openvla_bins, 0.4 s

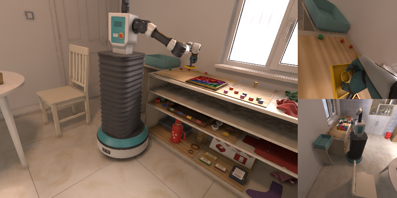R 434 -345 1611, -7 91 41, 23 -39 89, 20, tips 15 22 124, 15 70 126, 6 45 64, -10 42 57, -22 41 52. Base. Camera 1215, 7 -91 -40

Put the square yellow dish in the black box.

146 136 111 127 140 133 14 128 128 128 128 128 128 128 128 128 128 128 128 128 128 128 128 128 128
